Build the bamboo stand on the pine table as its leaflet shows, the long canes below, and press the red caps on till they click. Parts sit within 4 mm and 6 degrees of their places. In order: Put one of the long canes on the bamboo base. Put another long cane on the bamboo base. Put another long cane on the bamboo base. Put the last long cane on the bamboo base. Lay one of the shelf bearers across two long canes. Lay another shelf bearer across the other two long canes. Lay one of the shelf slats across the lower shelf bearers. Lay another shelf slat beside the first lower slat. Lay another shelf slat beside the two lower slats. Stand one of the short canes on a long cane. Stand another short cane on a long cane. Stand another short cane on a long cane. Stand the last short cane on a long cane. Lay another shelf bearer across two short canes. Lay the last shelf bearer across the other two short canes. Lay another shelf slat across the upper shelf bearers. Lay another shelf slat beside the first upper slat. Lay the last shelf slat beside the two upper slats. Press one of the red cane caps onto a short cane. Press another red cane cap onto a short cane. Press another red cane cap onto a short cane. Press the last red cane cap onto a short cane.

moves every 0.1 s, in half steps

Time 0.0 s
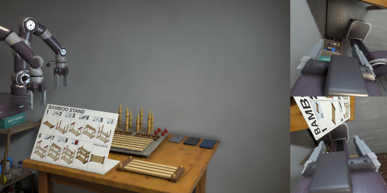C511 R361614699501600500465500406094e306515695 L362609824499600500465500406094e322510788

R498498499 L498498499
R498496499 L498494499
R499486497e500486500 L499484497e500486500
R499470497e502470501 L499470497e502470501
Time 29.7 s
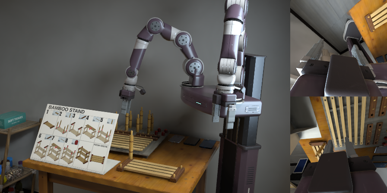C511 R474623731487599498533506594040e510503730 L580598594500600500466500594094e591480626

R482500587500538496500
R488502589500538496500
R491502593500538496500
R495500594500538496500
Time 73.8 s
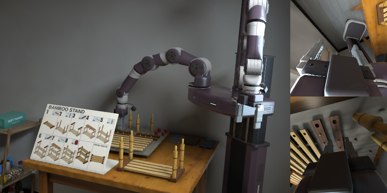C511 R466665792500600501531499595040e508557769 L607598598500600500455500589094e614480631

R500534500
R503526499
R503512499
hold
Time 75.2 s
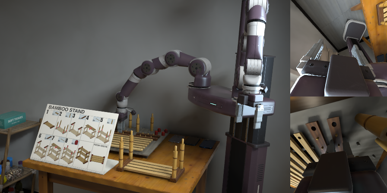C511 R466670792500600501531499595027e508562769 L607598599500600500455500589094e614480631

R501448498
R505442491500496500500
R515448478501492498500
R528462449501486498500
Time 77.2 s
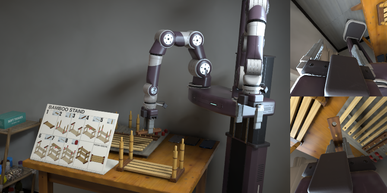C511 R509643706499600501444498583027e524518713 L607598598500600500455500589094e614480631

R551482404498470499500
R553482405497470497500
R553482405497472497500
R551482404499472497500
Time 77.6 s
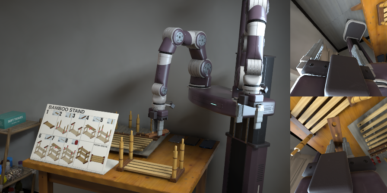C511 R520639685499600501428498569027e533515699 L607598598500600500455500589094e614480631

R549480403498470499500
R549480403496470499500
R551482404497470497500
R551482404499470497500
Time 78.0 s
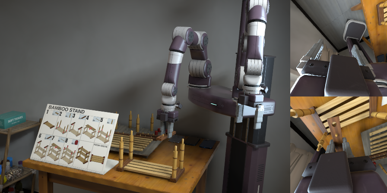C511 R530635665499600501414499551027e544513688 L607598598500600500455500589094e614480631

R548482407498472499500
R540484421498476499500
R531486439499482497500
R518492468499490497500
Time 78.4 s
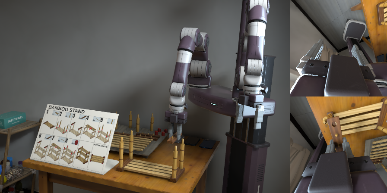C511 R538632649499600501407499537027e552514680 L607598598500600500455500589094e614480631

hold
R500498500
hold
R503498499
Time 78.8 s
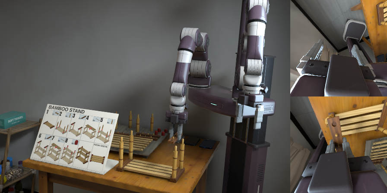C511 R538632649500600501407500536027e552514680 L607598598500600500455500589094e614480631

R513502494497500501500
R526504488
R525504490497500501500
R515504495
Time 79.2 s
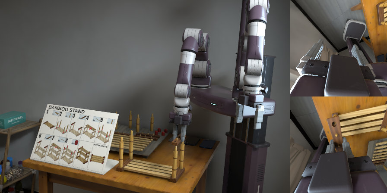C511 R542633646499600499407499536027e555515679 L607598598500600500455500589094e614480631

R506506500
R501508503
R499512502
R499516502
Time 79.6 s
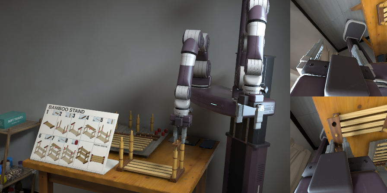C511 R543636646499600499407499536027e555517678 L607598598500600500455500589094e614480631

R501510503
hold
hold
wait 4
R500500504
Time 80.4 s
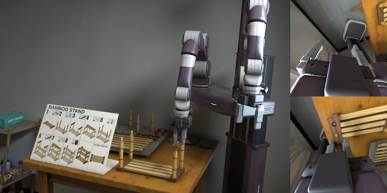C511 R543637646499600499407499536027e555518677 L607598598500600500455500589094e614480631

hold
hold
hold
R499508502
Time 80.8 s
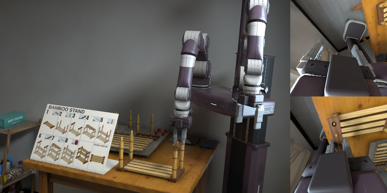C511 R543637646499600499407499536027e555518677 L607598598500600500455500589094e614480631

R501518503
R501522503
R501520503
R501512503
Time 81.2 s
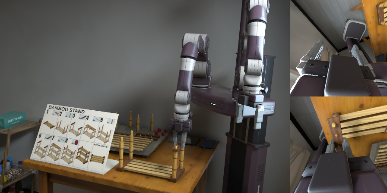C511 R543641646499600499407499536027e554521675 L607598598500600500455500589094e614480631

hold
R499500502499498502500
hold
R499502502
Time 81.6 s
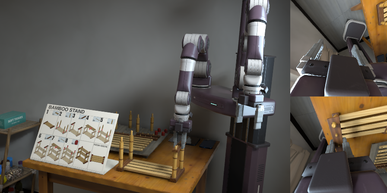C511 R543642646499600499407499535027e554522675 L607598598500600500455500589094e614480631

R499502502498500499521
hold
hold
hold
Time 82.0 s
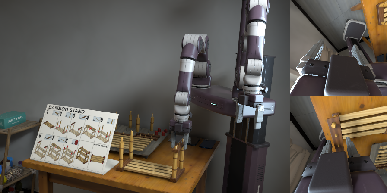C511 R543642646499600499407500535048e554522675 L607598598500600500455500589094e614480631

R501492503
R501472503
R501452503
R498444506500502500500
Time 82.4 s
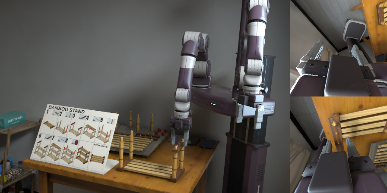C511 R543637646499600498407499535048e555517677 L607598598500600500455500589094e614480631

R494452511502504501492
R476476529502510501500
R456500550499516502500
R439516565499524504500
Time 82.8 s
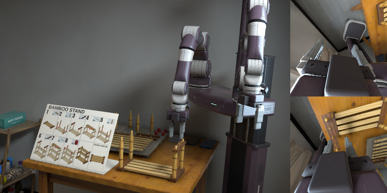C511 R538631652498600499409499542040e552512682 L607598598500600500455500589094e614480631

R431522575499528504500
R429526580499528504500
R430526578499528504500e451518539 Le498500499
R429526580499528504500
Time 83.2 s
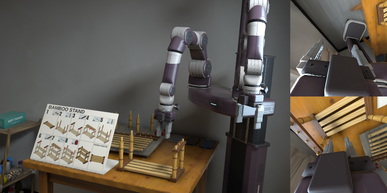C511 R525636666496600498418498558040e542514690 L607598598500600500455500589094e614480631

R427524580500528504500
R429524582500530504500
R429524580499530504500
R432524584498530506500
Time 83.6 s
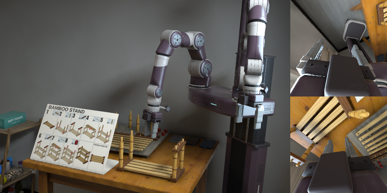C511 R508642685494600498435498576040e529519699 L607598598500600500455500589094e614480631

R436524585500530506500
R439524588500530504500
R440520591500530504500
R443520594499530504500
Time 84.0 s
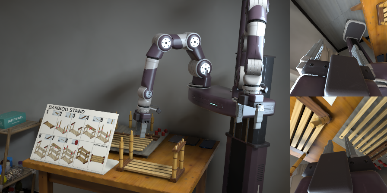C511 R496647701491600498451497587040e520524712 L607598598500600500455500589094e614480631

R449520596499532504500
R453518598500532506500
R456516601500532506500
R463516604499532504500
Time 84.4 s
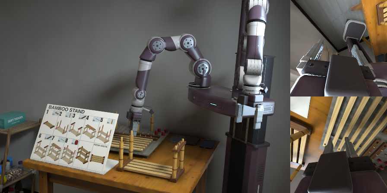C511 R485652724488599500475497597040e512528726 L607598598500600500455500589094e614480631

R465516604499532504500
R464516606499532504500
R466514607499532504500
R468514608498532506500
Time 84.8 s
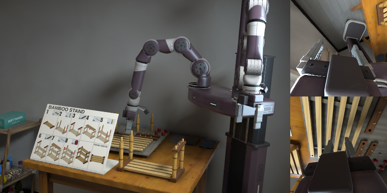C511 R479655743486599501496498600040e508533742 L607598598500600500455500589094e614480631

R472516609500532506500
R474516608500530504500
R475514602500530504500
R478512586499526504500
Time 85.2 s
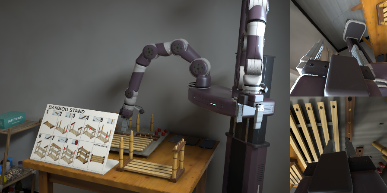C511 R472659766484599503519500598040e508539756 L607598598500600500455500589094e614480631

R484510565499520502500
R493504536
R498500510502504501500
hold
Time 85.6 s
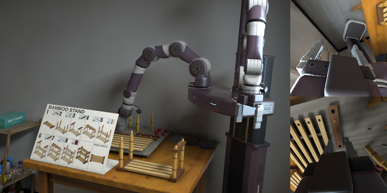C511 R469661778484599504530501595040e508542761 L607598599500600500455500589094e614480631

hold
R502498501
hold
R502502501501500503500
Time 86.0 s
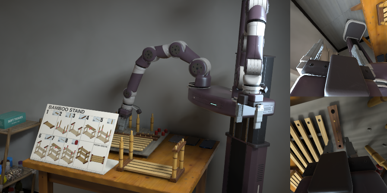C511 R469661778483598505531500595040e508542761 L607598598500600500455500589094e614480631

R501508498
R501514498501500503500
R501516498
R503522499
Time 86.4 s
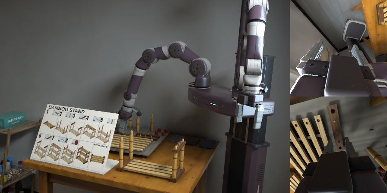C511 R469664777482598506531500595040e508545761 L607598598500600500455500589094e614480631

R502532501
R502530501
R503520499
R501508498
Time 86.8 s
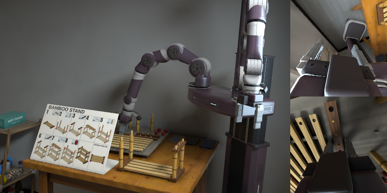C511 R469670778482598506531500595040e507551762 L607598598500600500455500589094e614480631

hold
hold
hold
R502500501500500500460
hold
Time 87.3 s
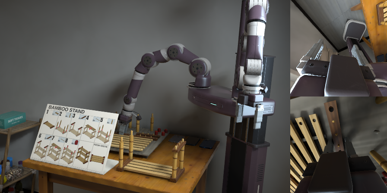C511 R469670778482598506531500595035e507551762 L607598598500600500455500589094e614480631

hold
hold
hold
hold
R501474498
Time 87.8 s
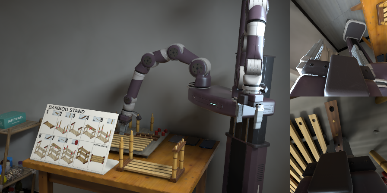C511 R469670778482598506531500595027e507551762 L607598598500600500455500589094e614480631

R503448499500498500500
R507436492500496500500
R518436481500490500500
R536438460500478500500
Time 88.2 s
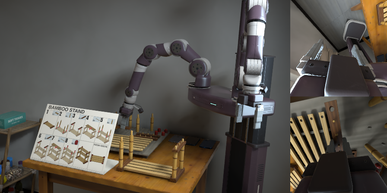C511 R472657775481598505525500597027e510539760 L607598598500600500455501589094e614480631

R555440439501468498500
R563442430501464498500
R565442428498464499500
R563442428498462499500
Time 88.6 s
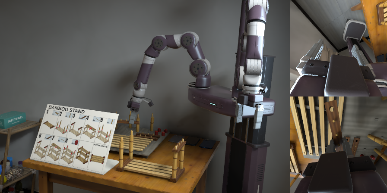C511 R485644760480598501499499600027e521526751 L607598598500600500455501589094e614480631

R562446427499462497500
R555450427499462497500
R546454423498462499500
R537462420498462499500
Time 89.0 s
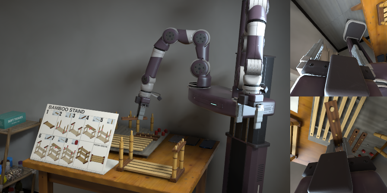C511 R495634744481598496471498596027e533515742 L607598598500600500455501589094e614480631

R527468416499460497500
R515474414499460497500
R506478410496462499500
R496484409496462499500
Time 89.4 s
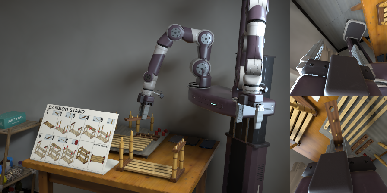C511 R498629725485598491446499584027e537510732 L607598598500600500455500589094e614480631

R486490405498462499500
R477496402498462499500
R469500401498462499500
R465504399497462501500
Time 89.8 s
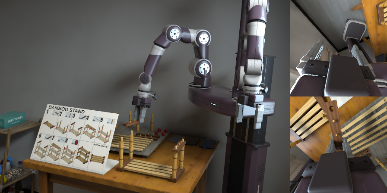C511 R494629707488599488427499568027e533511722 L607598598500600500455500589094e614480631

R463504399497462501500
R461504398497462501500
R463506400497464501500
R470506416497468501500
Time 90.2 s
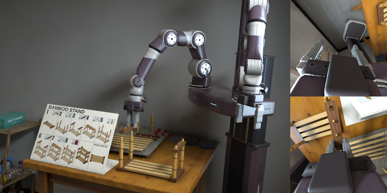C511 R485631683493599485410500543027e527518711 L607598598500600500455500589094e614480631

R476502438497476501500
R487500465497486501500
R496498488
hold
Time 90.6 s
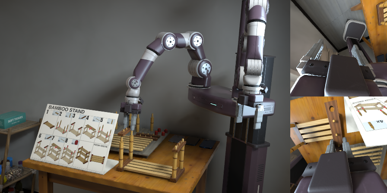C511 R482631677494598484406500535027e525521706 L607598598500600500455500589094e614480631

hold
R502502505498502499500
R504504508497504501500
R504504508
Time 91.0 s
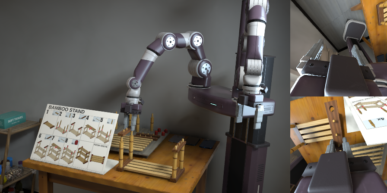C511 R483632677493598483407500536027e525521707 L607598598500600500455500589094e614480631

R502504505
R501506503
R501508503
R501512503
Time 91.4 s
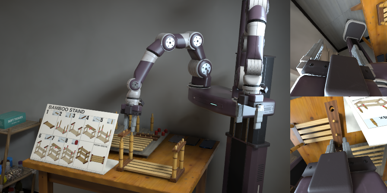C511 R483634678493598483407500536027e525522707 L607598598500600500455500589094e614480631

R501514503
R502508501
R502502501
hold
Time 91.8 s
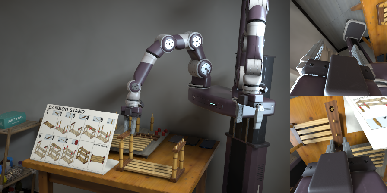C511 R483636678493598483407500536027e524524706 L607598598500600500455500589094e614480631

hold
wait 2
R501508503
R501518503
R501522503499500502500
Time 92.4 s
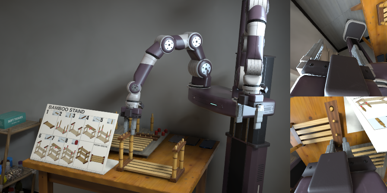C511 R483638678493598483407500536027e523526706 L607598598500600500455500589094e614480631

R501520503
R501510503
R502502501
R502500501
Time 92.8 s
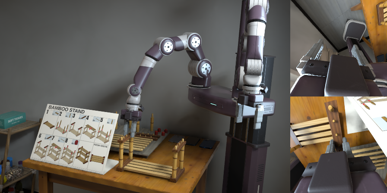C511 R483641678492598483407499536027e523528706 L607598598500600500455500589094e614480631

hold
R501500503500500500521
hold
hold
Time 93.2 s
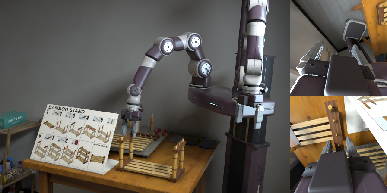C511 R483641678492598483407499536048e523528706 L607598598500600500455500589094e614480631

R500498500
R500494500
R502472501
R501448503500500500479
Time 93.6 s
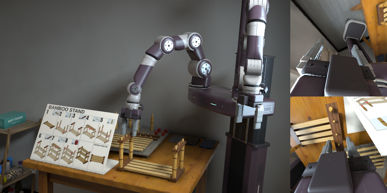C511 R482639678492598483407499536048e523526706 L607598598500600500455500589094e614480631

R502442507500502500500
R501450513501506498500
R500472528501516496500
R498494544501526496500
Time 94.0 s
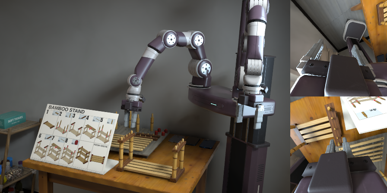C511 R483629682492598484410500544027e526518709 L607598598500600500455500589094e614480631

R498508557501532496500
R496510562502536494500
R498512563502538494500
R498514563502538494500
